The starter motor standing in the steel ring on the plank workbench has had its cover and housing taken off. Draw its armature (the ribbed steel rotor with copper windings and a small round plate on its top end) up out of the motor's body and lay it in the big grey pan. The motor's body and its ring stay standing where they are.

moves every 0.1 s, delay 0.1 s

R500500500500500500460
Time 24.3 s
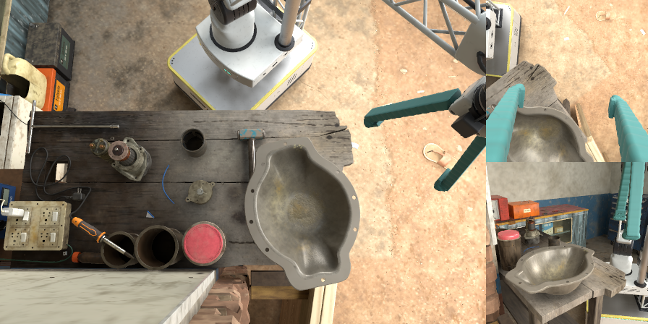C578 R595715303500600500571500429190e531658404

R496499496500500500460
R489499488499501501460
R480499480
R473499474498502502460
R465500469497502502460
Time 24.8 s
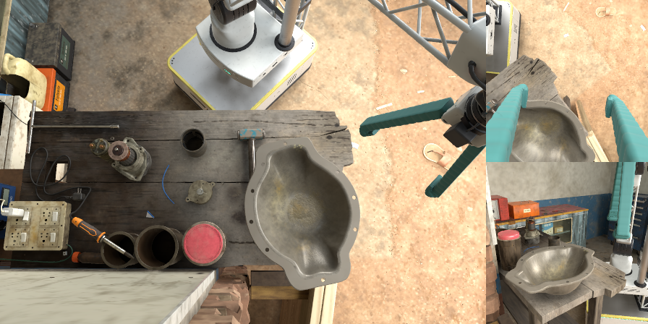C578 R589715296499600499570500428173e531659401

R459499468496503503460
R454499469496503504460
R453499472495503504460
R450499475494503505460
R447498480493502505460
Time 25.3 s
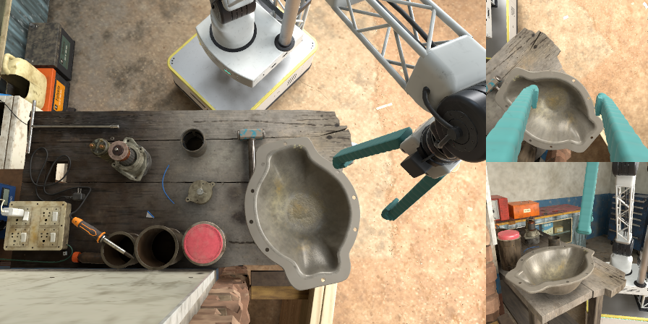C578 R564714279494600493566498425124e522660396

R447498484492502506460
R445498489492503506466
R445498493493503506500
R444498496493503506500
R444498500493503506500
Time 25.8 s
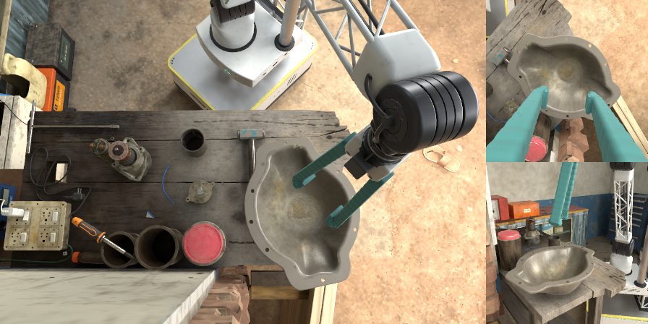C578 R538714273487598484563496422083e513654404

R444498504493503506500
R444500507494503506500
R445499510495503506500
R445500513496503506500
R446500515497503506500
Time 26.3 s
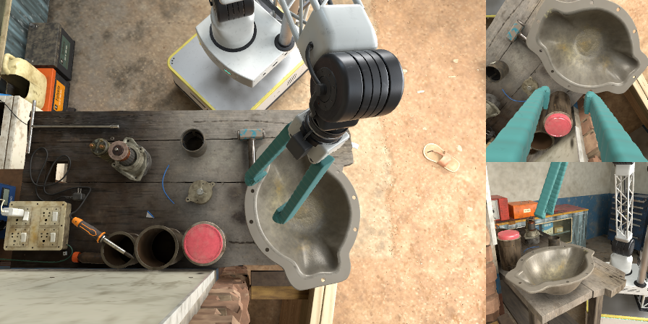C578 R509714276478594476559493420081e502646421

R447501517497504505500
R447501519498504505500
R448501521498504505500
R448503522499504504500
R449503524500504504500
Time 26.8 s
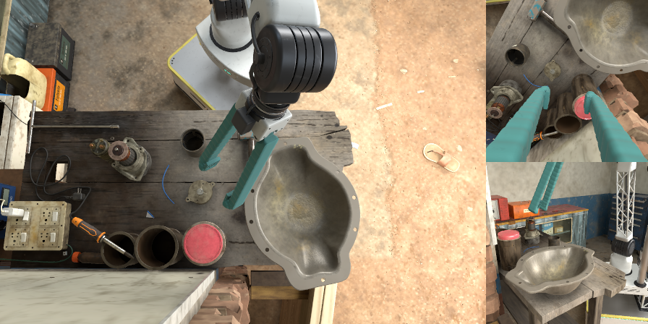C578 R479715286470592474554494416081e492640439

R450504525501504503500
R451505526501504503500
R450505527502505503500
R452506527502505503500
R452508527502505502500
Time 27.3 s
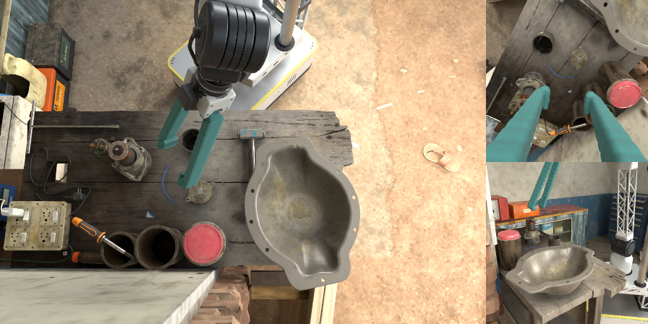C578 R453718299465591478548497412081e487638451

R453511528502506502500
R453514528502506502500
R458515525501506502500
R463517521501506502500
R472519513501506502500
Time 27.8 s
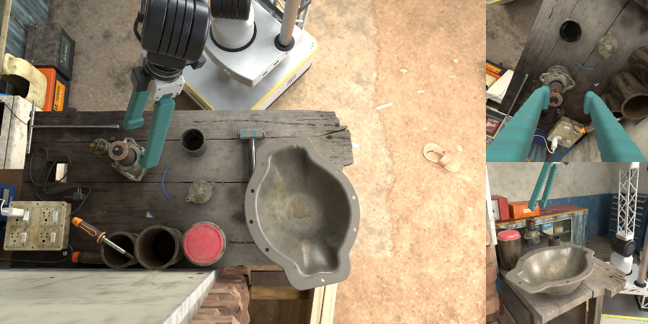C578 R432725312463591482540498408081e485637458

R481517506501505502500
R491512502501504502500
hold
hold
hold
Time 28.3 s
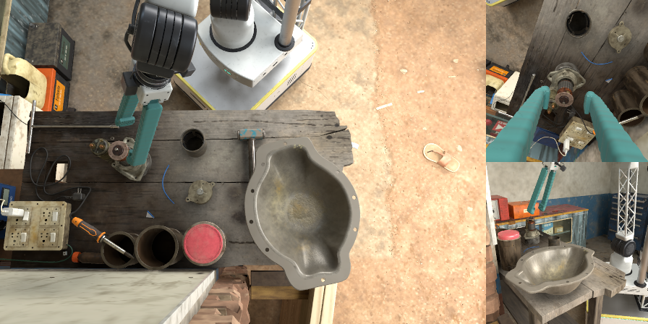C578 R425731314461591485534500406081e484637457

hold
R496511500
R491524500
R486535499
R483540497
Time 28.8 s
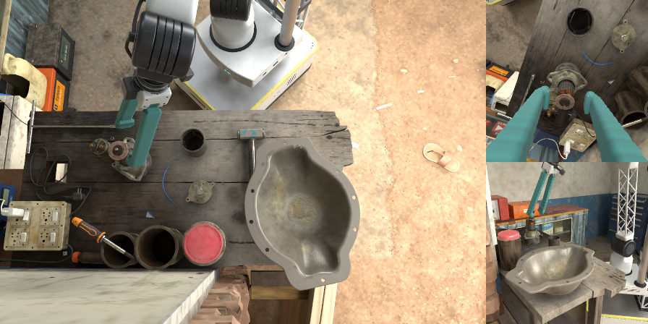C578 R422737314460591486534500406081e483637456

R483541495
R484538494
R487530496
R490524497
R493516497
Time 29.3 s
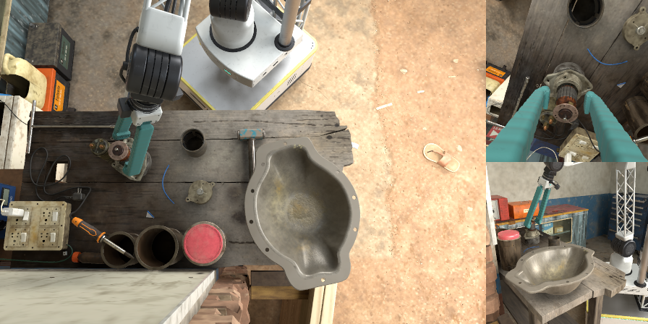C578 R414757311461591486534500406081e481638450

R495511498
hold
R499501500
hold
hold
hold
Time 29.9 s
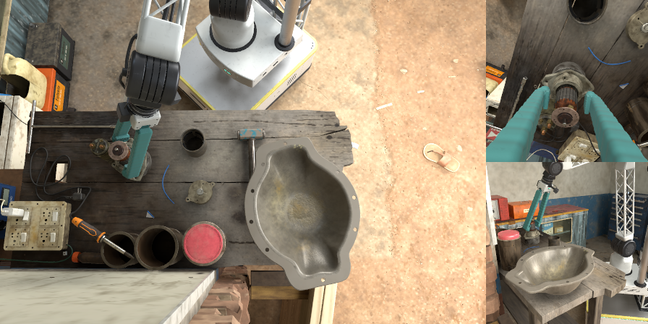C578 R413760311460591485534500406081e481638449

R500499500500500500460
R500499500500500500460
R500500500500500500460
hold
R500500501500500500464
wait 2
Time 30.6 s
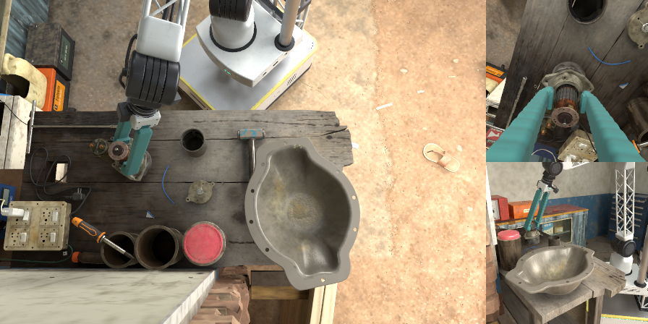C578 R413760311460591485534500406053e481638449

hold
hold
hold
R500494500
R500483500
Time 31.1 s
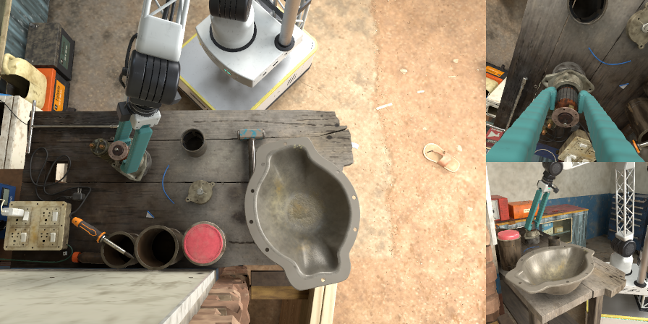C578 R413760311460591485534500406050e481638449

R500469500
R501458500
R500461499
R500468500
R500481500
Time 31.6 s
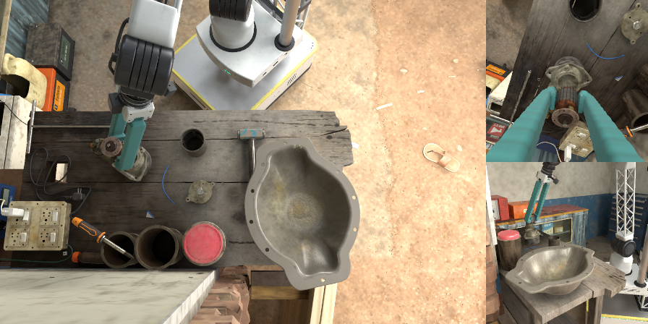C578 R413746311461591485534500406050e481638451

R500491500
hold
hold
hold
R503497500497501499500
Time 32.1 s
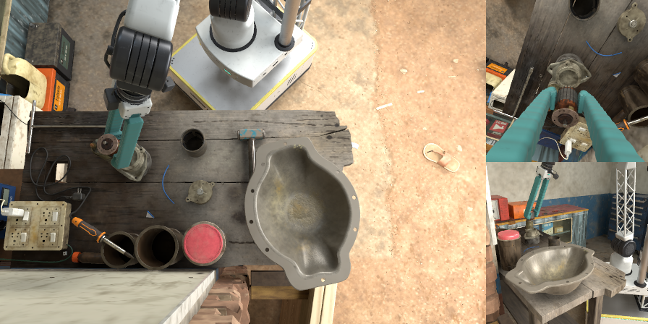C578 R413741311461591486534500406050e481638452

R507494498494502498500
R514491496491504496500
R521490494489506493500
R528490492488507491500
R533491489487507489500
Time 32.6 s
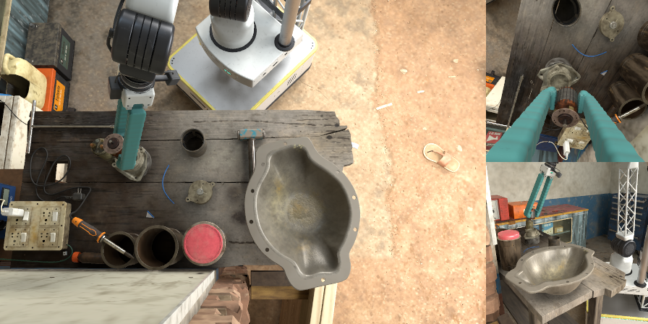C578 R421738308467591474525482405050e483637461

R538491487488508488500
R541492487489508486500
R544493486491508485500
R546494486492509484500
R548496484493509484500
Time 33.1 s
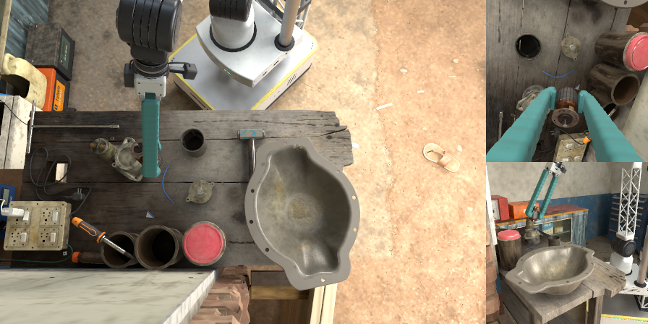C578 R440735301482591463506463407050e484636467

R550497484495509483500
R551499484496509483500
R552501483496509483500
R552502483495509483500
R552502483495508482500
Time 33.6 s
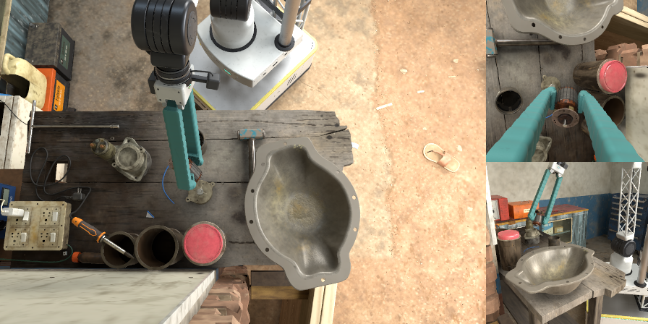C578 R469736292502590456476458413050e485636466

R551504484496507482500
R550506484496507482500
R550508484496507481500
R549509485497506481500
R548511485498506481500
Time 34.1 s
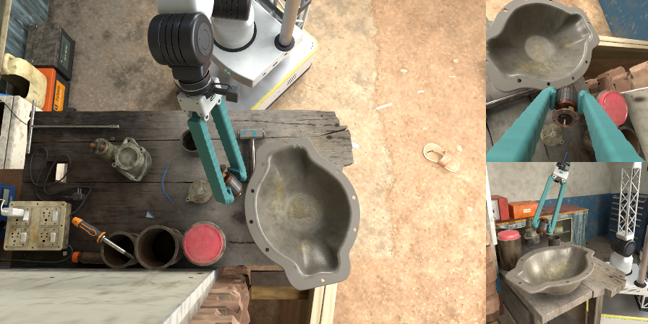C578 R493740284521584449454463419050e485637465

R548514484499505481500
R548517485499505481500
R548521485500504481500
R547524486501504482500
R545528486502504484500
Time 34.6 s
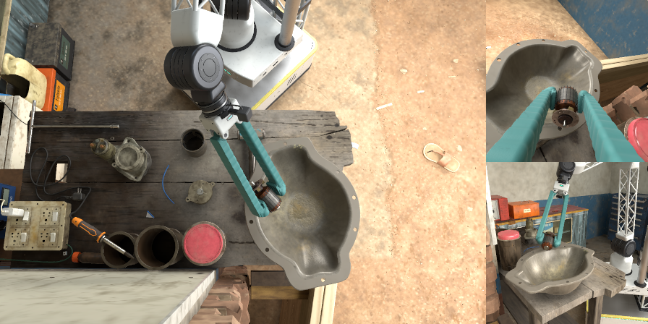C578 R518749276542572445437480425050e485637458

R542532487502504485500
R539535488503503487500
R533537490503503490500
R527537492502503493500
R520532495501501496500
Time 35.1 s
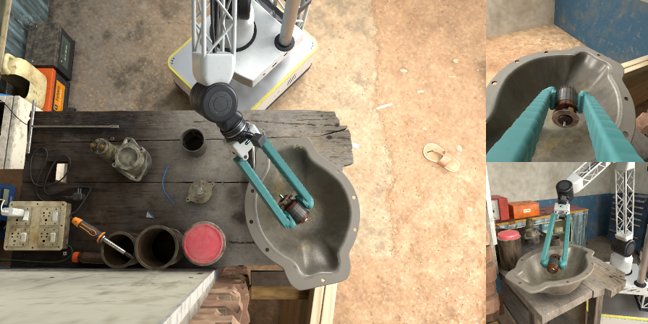C578 R538768269553564445429498429050e485639443

R515527497501500498500
R510521498
R506515498
R503510500
R502506500
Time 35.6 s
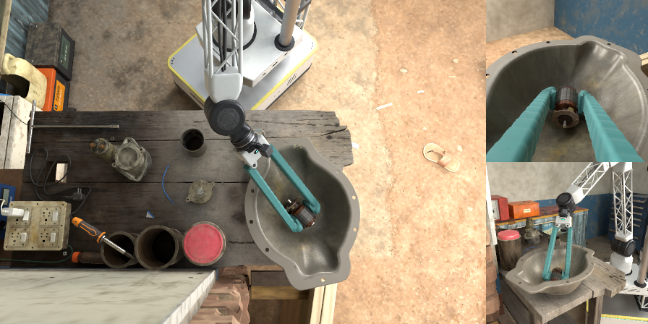C578 R544780267555563445429500430050e486641433

R501502501
hold
hold
R500499500
hold
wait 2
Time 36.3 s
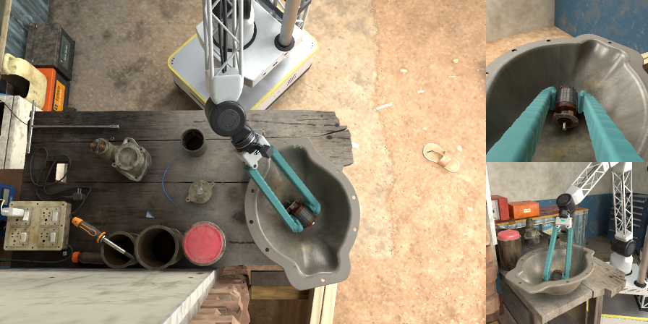C578 R544781267555563445429500430050e486642432

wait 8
R500500500500500500522
hold
hold
hold
hold
hold
hold
hold
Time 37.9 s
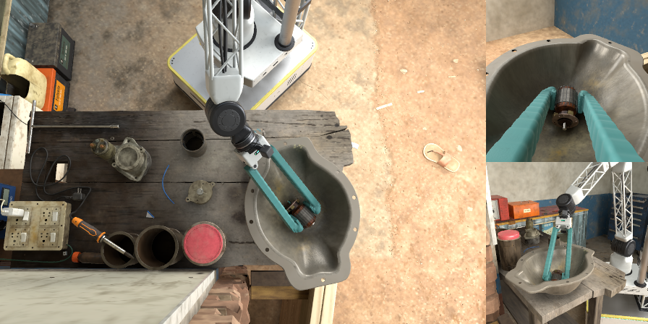C578 R544781267555563445429500430052e486642432

hold
hold
R500499501
R499493502501500501500
R499486503502500503500
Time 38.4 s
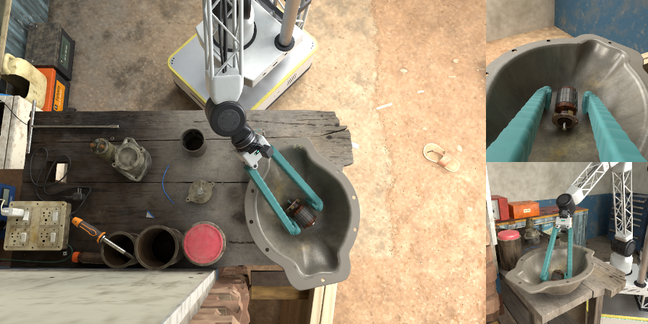C578 R544780268554563445429500430072e486642433

R497478504505500505500
R495473505507500506500
R492468507508500507500
R491465509508500509500
R489464511509500510500
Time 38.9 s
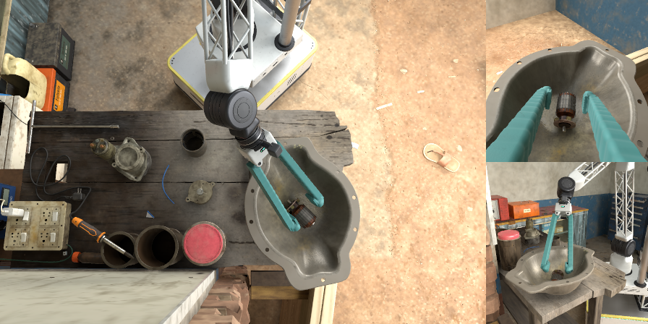C578 R542767270548573452429500430072e487640439

R487462513510500510500
R483457517511500510500
R482456518510500509500
R484464516507500506500
R489476511505500503500
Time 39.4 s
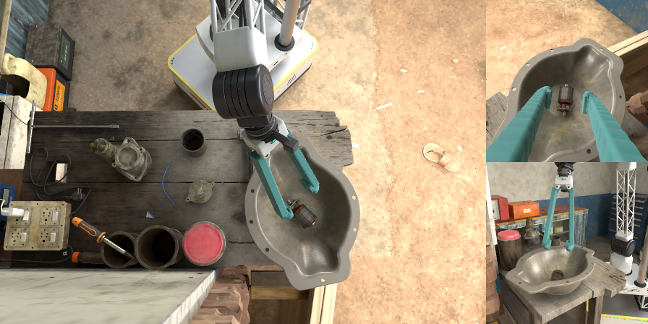C578 R533744279533588466428499430072e489639443

R495489506
R499497501501499501500
hold
hold
hold
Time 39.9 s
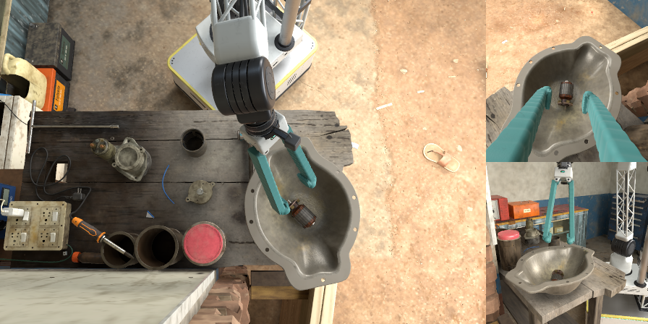C578 R532742280532589468429500430072e489639442

hold
hold
hold
hold
hold
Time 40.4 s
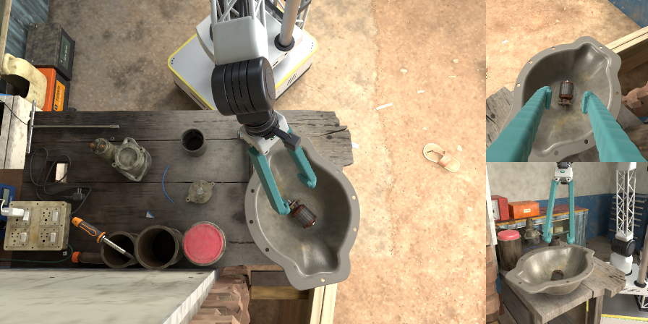C578 R532742280532589468429500430072e489639442

hold
hold
hold
hold
hold
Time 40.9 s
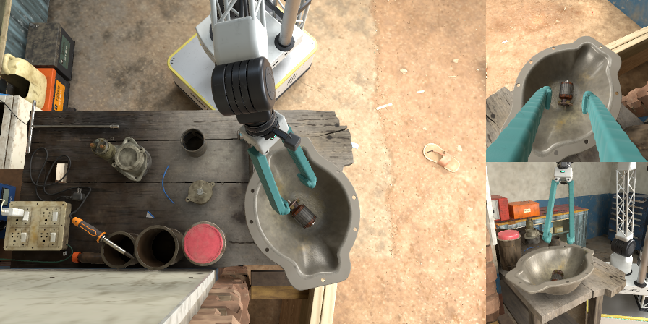C578 R532742280532589468429500430072e489639442

done
